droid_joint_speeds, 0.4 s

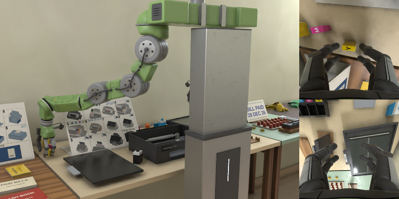R joints 29 -6 70 54 105 164 77, 466 -407 199, 0 0 -100, 100 0 0, 59, tips 18 -37 146, 18 37 146, -18 36 146, -18 -37 147. L joints 35 27 37 19 31 -86 -6, 574 510 27, 19 2 -98, -98 -9 -19, 48, tips 18 32 147, 18 -32 147, -18 -32 147, -18 31 147. Torso joints 739. Base. Camera -1013 951 567, 82 -55 -17, -56 -83 0

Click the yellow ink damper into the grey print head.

[0.00, 0.00, 0.00, 0.00, 0.00, 0.00, 0.00, 0.53, 0.000, 0.000, 0.000, 0.000, 0.000, 0.000, 0.000, 0.000, 0.000, 0.000, 0.000, 0.000, 0.00, 0.00, 0.00, 0.00, 0.00, 0.00, 0.00, 0.79, 0.000, -0.022, -0.002, 0.000, 0.026, -0.002, 0.000, 0.023, -0.003, 0.000, -0.028, -0.002, 0.000, 0.000, 0.000, 0.000]
